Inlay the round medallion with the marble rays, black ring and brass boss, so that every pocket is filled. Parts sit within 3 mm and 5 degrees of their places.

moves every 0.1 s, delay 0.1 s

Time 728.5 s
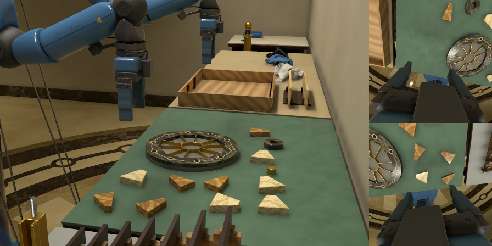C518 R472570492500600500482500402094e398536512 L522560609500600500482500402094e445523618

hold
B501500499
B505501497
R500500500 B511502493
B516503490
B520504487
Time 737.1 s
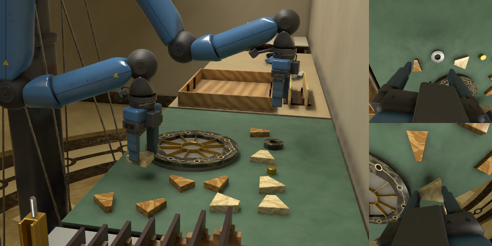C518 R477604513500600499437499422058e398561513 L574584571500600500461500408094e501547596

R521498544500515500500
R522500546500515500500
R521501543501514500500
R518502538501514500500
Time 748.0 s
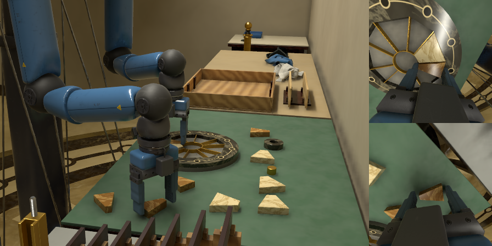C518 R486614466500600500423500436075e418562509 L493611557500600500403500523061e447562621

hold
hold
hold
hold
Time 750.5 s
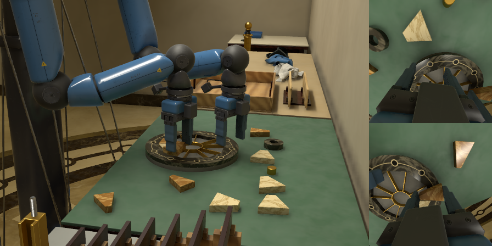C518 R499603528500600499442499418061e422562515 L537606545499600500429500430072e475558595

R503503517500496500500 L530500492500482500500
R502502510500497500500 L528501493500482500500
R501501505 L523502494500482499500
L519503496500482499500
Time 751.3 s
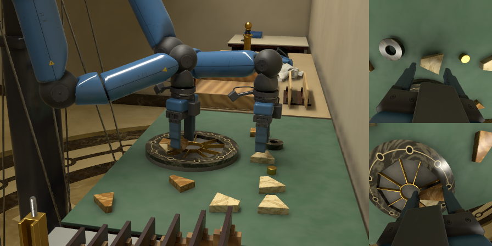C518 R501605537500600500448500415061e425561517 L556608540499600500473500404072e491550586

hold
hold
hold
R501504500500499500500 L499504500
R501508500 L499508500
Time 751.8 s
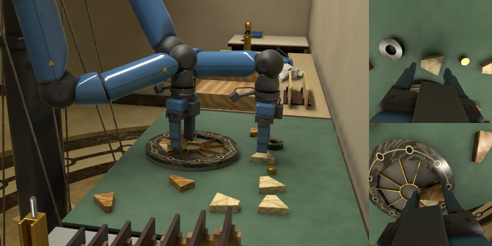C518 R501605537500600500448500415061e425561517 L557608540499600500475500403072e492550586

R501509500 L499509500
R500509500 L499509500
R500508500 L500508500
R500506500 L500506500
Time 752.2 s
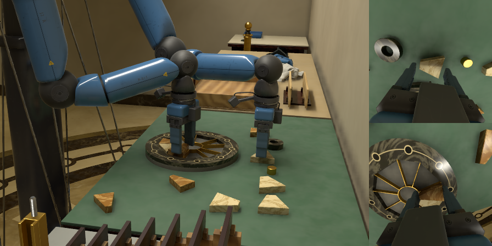C518 R501609537500600500449500414061e425561516 L557612540499600500475500403072e491550586

R500504500 L500503500
R500502500 L500502500
hold
hold
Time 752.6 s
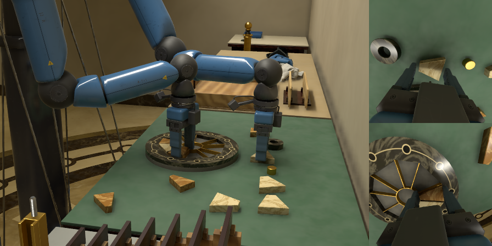C518 R501611537500600500449500414061e424561516 L556614540499600500475500403072e492550586

R500500500500500500510 L500500500500500500474
R500500500500500500506
hold
hold
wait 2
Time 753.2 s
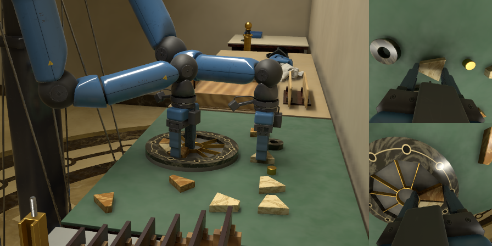C518 R501611537500600500449500414067e424561516 L557614540500600500475500403058e492550586

L499498500
R500497500 L499492500
R500493499500499500505 L500486500500501499500
R502491496500498500500 L499482501500505499500
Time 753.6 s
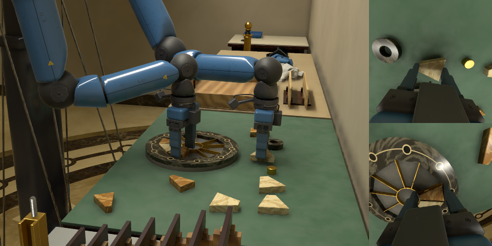C518 R501610537500600500449500414067e424562516 L556612540500600500475500403058e491550586

R506492492500497500500 L496481502500509500500
R512493486500496500500 L492484503500513501500
R517494478500495500500 L489488504500517501500
R522496471500494500500 L486492505500519500500
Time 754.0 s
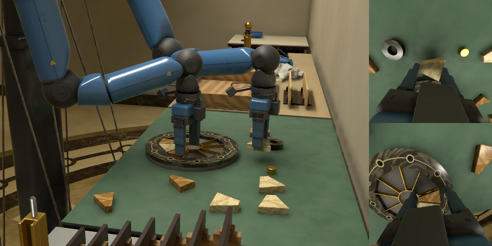C518 R505607532500600500454500411072e427561516 L554605541500600500460500409057e490551587

R526497465500494500500 L483494506500519500500
R529499461499494500500 L481497508500518500500
R531499459499494500500 L480499508500518500500
R531499459500494500500 L480500508500519500500
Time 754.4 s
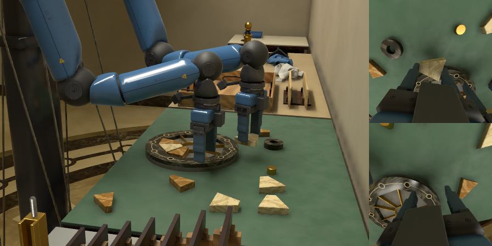C518 R517606516500600500462500407072e436559514 L546603544500600500435500424057e484555591

R532500459500494500500 L480500508500519500500
R532500458499494500500 L479500507500518500500
R531499458499494499500 L480500507500518500500
R531499459500494499500 L480499508500519500500
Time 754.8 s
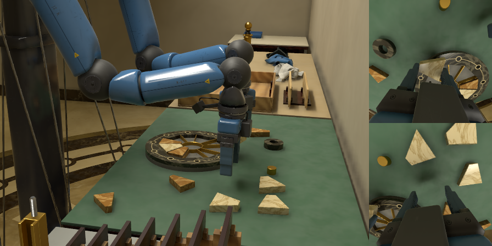C518 R531606497499600500471500404072e450554508 L537603548500600499416500446057e476558595

R531500460500494499500 L479499508501519500500
R530501462499494500500 L480500508501518500500
R527502465499494500500 L480500508500518501500
R522502472500494499500 L480500508500519501500
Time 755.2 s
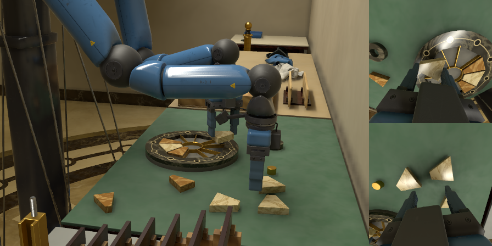C518 R544607479499600500480500402072e465544500 L528603551500600500404500473057e469560600

R516502479500494499500 L480499508500519500500
R511502486499495499500 L479499508500518500500
R506501492499497499500 L479499508500518500500
R502500497 L480500508500518500500
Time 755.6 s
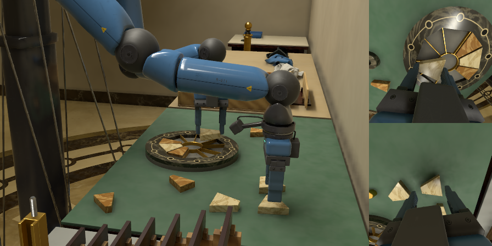C518 R551608470500600500488500401072e475534494 L519603555500600500400500502057e462562605

L480500508500518500500
R500500500500500500500 L480500508500519500500
L480499508500519500500
L480500508500518501500
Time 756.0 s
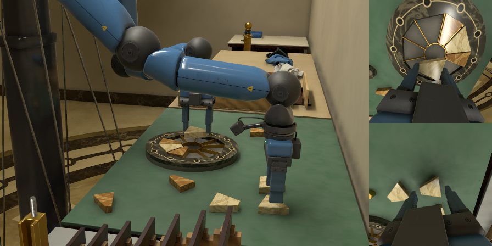C518 R551608470500600500489500401072e476533493 L510603559500600500405500531057e455562611

L480501507500518501500
L481501507500519500500
L484502506500519500500
L488503505500518500500
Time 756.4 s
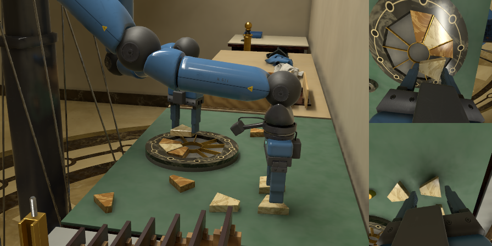C518 R551608470500600500489500401072e476533493 L502603562500600500418500557057e449562618

L491503504500517500500
L494502502500513500500
L496502501500508500500
L499501500500504500500
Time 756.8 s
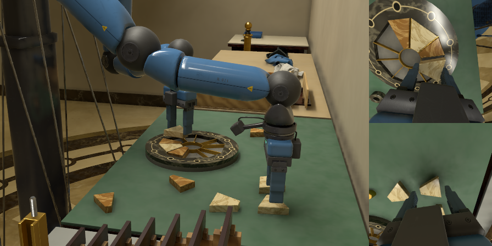C518 R551608470500600500489500401072e476533493 L498605564500600500433500574057e446562621

L500500500
L500499500
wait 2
R500504501 L500503500
R501508502 L500508500
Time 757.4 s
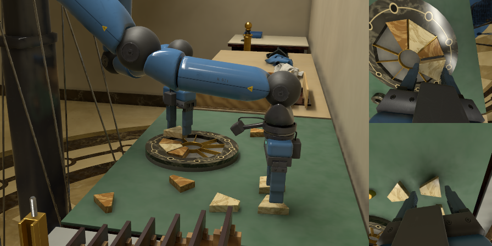C518 R551608470500600500489500401072e476533493 L498605564500600500434500575057e445562621

R501509502 L499509501
R501508501 L499509501
R500507500 L500507500
R500506500 L500506500
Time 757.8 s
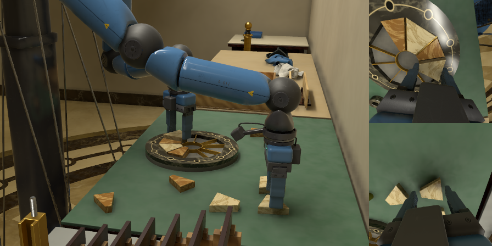C518 R551612470500600500489500401072e477531493 L498609564500600500434500575057e445561622

R499505500 L500504500
L499502500
R500500500
hold
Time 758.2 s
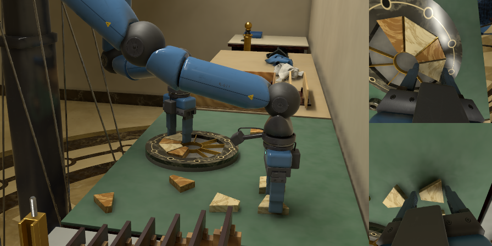C518 R551614470500600500489500401072e478530493 L498611564500600500434500575058e445561622

hold
R500500500500500500474 L500500500499500500510
L500500500499500500506
hold
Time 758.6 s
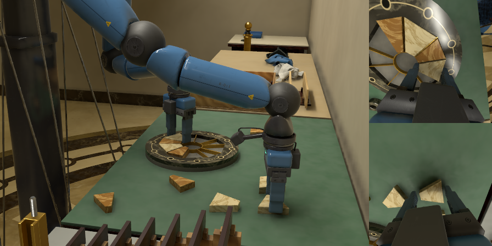C518 R551614470500600500489500401072e478530493 L498611564500600500434500575057e444561622

hold
hold
hold
hold
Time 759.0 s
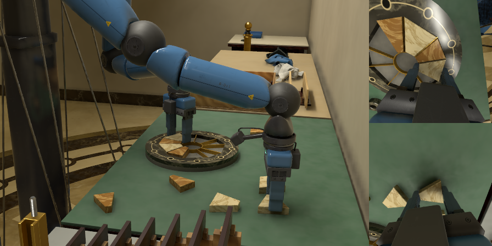C518 R551614470500600500489500401058e478530493 L498611564500600500434500575062e444561622

hold
R500498500 L500499500
R500492500 L500496500
R500485500 L501493501500500500511
R497482503500499500500 L504492502500498500500
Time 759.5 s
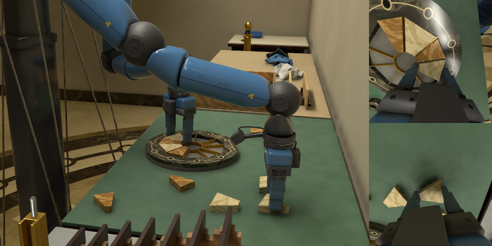C518 R551613470500600500489500401058e478531493 L498610564500600500434500575063e444561622

R494482508500498500500 L508492504500495500500
R490484516500498500500 L517493508500492500500
R485487523500498500500 L525494511501491500500
R480492530500497501500 L534496514501490500500
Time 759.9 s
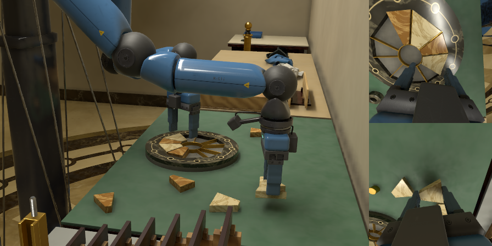C518 R549605474501600500491500400058e472538496 L503607566500600499429500570074e445562620

R477495535500497501500 L540498518500489500500
R475498539500497500500 L544499520500489500500
R474499541500497500500 L547499521500490500500
R473500542500497501500 L548499521500490500500
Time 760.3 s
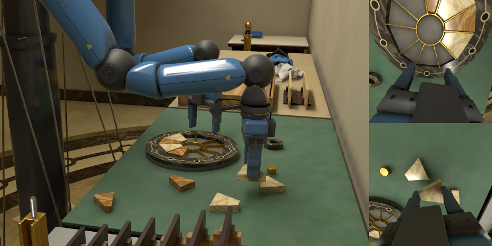C518 R539602489501600500496500400058e460548504 L520606573499600500419500558074e453562613

R473500542501497501500 L547500521501490499500
R473500542501498500500 L548500521501490499500
R473500542500498500500 L547500520500489499500
R473501542500497500500 L544501519500489499500
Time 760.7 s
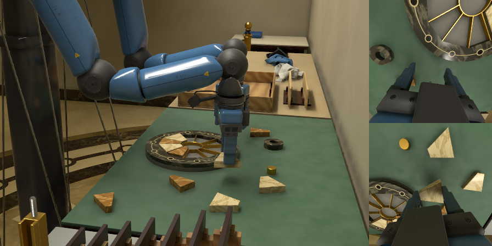C518 R527602508500600500500500400058e448555511 L541606582499600500411500545074e467561608

R474501541500497500500 L540502518501490499500
R476502537501497501500 L533503514501490500500
R478503533501497501500 L525503510500490500500
R483503526500497500500 L516502507500492499500
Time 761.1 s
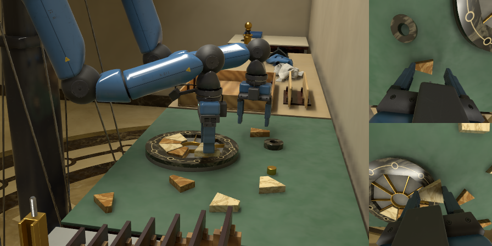C518 R516603526500600500504500400058e438559516 L559607589499600500404499529074e482558606

R488503519 L510501504500494499500
R492502511501498500500
R496502506
R499501503
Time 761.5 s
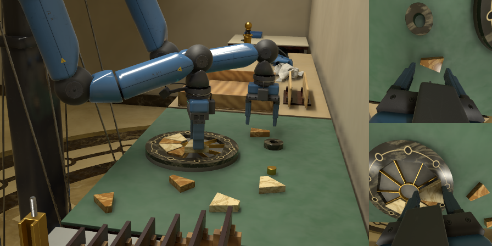C518 R510605535500600500508500400058e433560518 L564608591500600500402500520074e486556606

L500500500
R500499500
hold
hold
R500504500 L499503500
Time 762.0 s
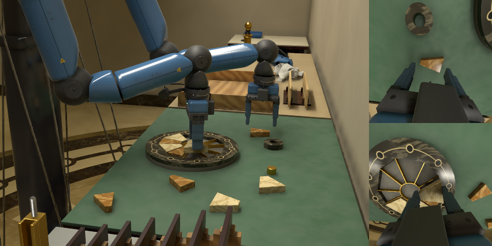C518 R510605536500600500508500400058e433560518 L564608591500600500402500521074e486556606

R500508501 L499507500
R500509501 L500509501
R500508500 L500509501
R500507500 L499508500
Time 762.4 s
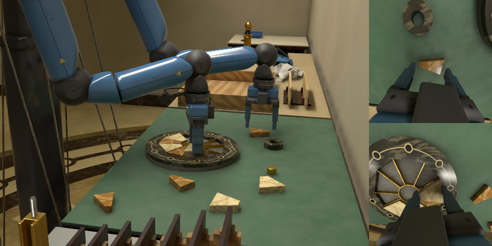C518 R510608536500600500508500400058e433560518 L564611592500600500402500521074e486556606

R500506500 L500506500
R500504500 L500504500
R499502500 L500502500
hold
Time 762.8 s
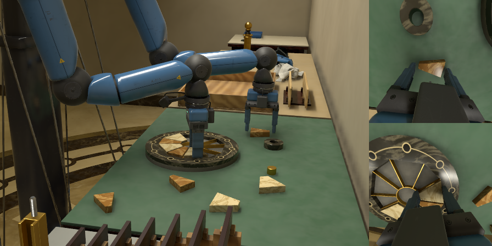C518 R510611536500600500508500400058e432560518 L564614592500600500402500521074e486556606

hold
R500500500
hold
R500500500500500500510 L500500500500500500474
R500500500500500500506
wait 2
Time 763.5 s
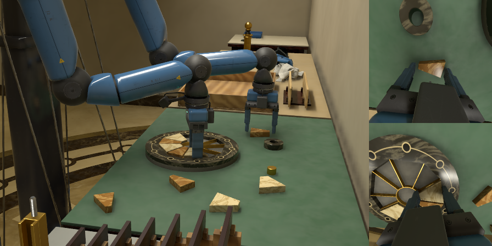C518 R510611536500600500508500400059e432560518 L564614592500600500402500521074e486556606

hold
hold
L500498500
R500496500 L500492500
R500493499500499500508 L499485500
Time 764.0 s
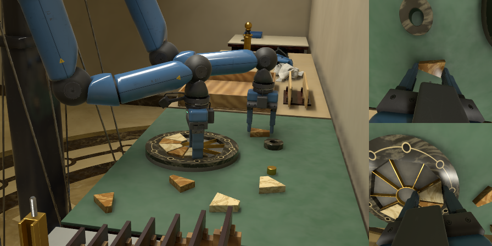C518 R510611536500600500508500400064e432560518 L564614592500600500402500521061e486556606

R501492496500495500500 L496482498500504500500
R502491491500491500500 L492482497500509500500
R504492483500487500500 L487484494500513500500
R506494475500483500500 L481488491500517500500
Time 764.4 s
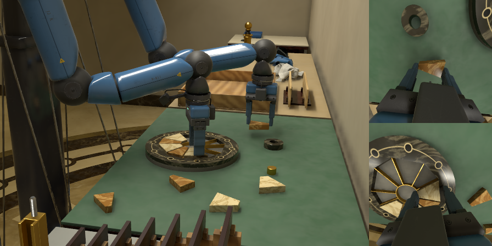C518 R511608534500600500516500401069e433560517 L563607591500600500404500527061e485557606

R508496467500482500500 L474492488500519500500
R509498460499482500500 L469495486500518501500
R510499455499482500500 L467497485500518501500
R510499453500482500500 L465499485500518500500
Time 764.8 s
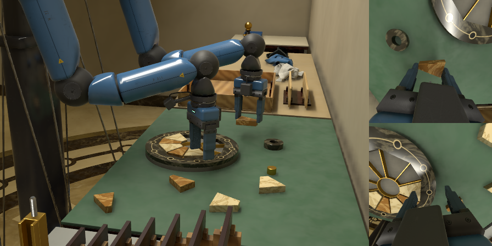C518 R514606520500600500542500409072e435559515 L552603586500600500415500552061e476559606

R511499453500482500500 L464500484500518500500
R512500453499481500500 L464500484500519500500
R511500453499481500500 L464500484500518501500
R511500453500482499500 L464500484500518501500
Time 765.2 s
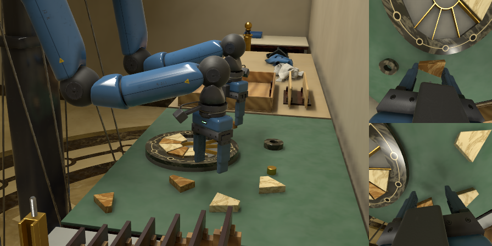C518 R518606499500600500565501424072e440558509 L536603579501600500433500574061e463562608

R510501456500482499500 L465500484499518500500
R509502461499481500500 L465500484499518500500
R508503468499481500500 L468501486500518500500
R506503475499483500500 L472503488500518501500
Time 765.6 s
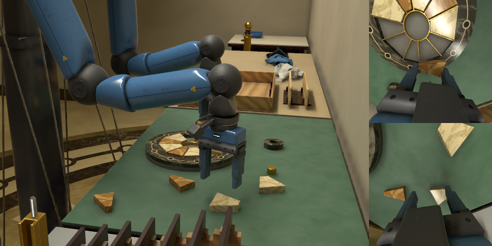C518 R523607479500600501584500446072e447555502 L520603572500600500457500590061e453562613

R504502484499486499500 L478504490500518501500
R502501491500490500500 L484503493500518500500
R501501496500495500500 L489503496499513500500
L494502497499508500500
